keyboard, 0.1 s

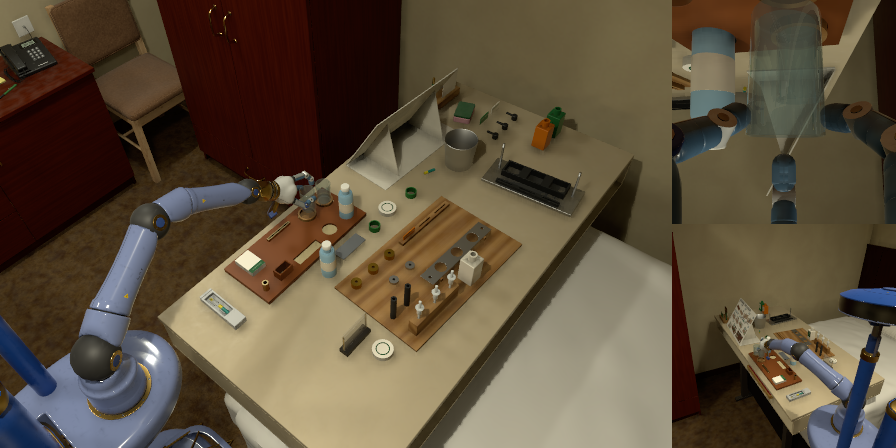R -155 1328 1352, 63 54 56, -36 -44 83, 45, tips 0 -34 147, 30 19 147, -19 11 143. Base. Camera 2332, -4 74 67, 100 5 0

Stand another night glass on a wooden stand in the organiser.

> x15
